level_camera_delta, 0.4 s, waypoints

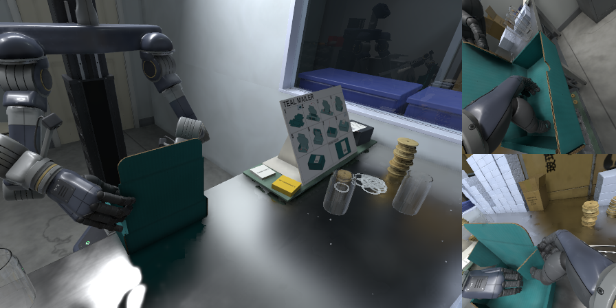R -213 363 431, 58 62 53, 66 1 -75, 24, tips 14 22 123, 22 61 124, 5 61 124, -12 64 121, -28 95 107. L -146 508 573, 19 97 -14, 55 1 84, 71, tips 13 -5 124, 20 -92 125, 4 -92 125, -12 -93 121, -27 -91 108. Base. Camera 1275, 2 49 87, 100 -5 0

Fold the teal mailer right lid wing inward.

R457500464500492500522t500494500i499515501m500514501r499511500l500500500 L502512502502500500503t502502500i501501501m500500500r500501500l499497499 B500500500
